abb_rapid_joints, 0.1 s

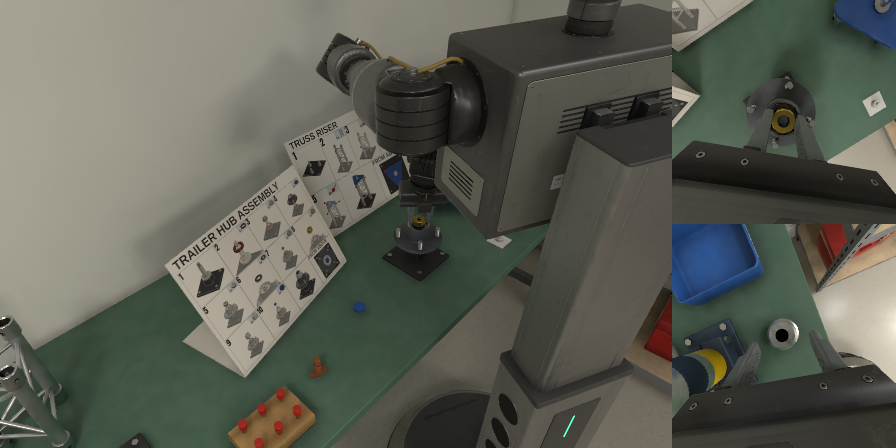R joints 76 46 -124 90 -56 -26 31, 465 -470 62, 9 -32 -94, -96 -27 0, 68. L joints 84 -1 -128 128 -67 -44 18, 343 81 143, 27 -10 -96, -33 -94 0, 31. Torso joints 894. Base. Camera -504 556 885, 75 -22 -62, -32 -95 -4
T_ROB_R: MoveAbsJ [76.4,46.3,-123.7,90.1,-56.3,-26.3,30.6], vmax, fine, tool0;
T_ROB_R: g_MoveTo 68.3;
T_ROB_L: MoveAbsJ [84.5,-0.7,-128.4,128.5,-67.3,-43.6,18.1], vmax, fine, tool0;
T_ROB_L: g_MoveTo 31.1;
Set_torso [893.8];
Set_base [0.0,0.0,0.0];

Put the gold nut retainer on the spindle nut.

T_ROB_R: MoveAbsJ [76.4,46.2,-123.7,89.9,-56.2,-26.1,30.5], vmax, fine, tool0;
T_ROB_L: MoveAbsJ [83.1,-0.1,-128.6,126.7,-66.4,-44.3,15.7], vmax, fine, tool0;
T_ROB_L: g_MoveTo 23.1;
Set_base [0.1,0.0,0.0];
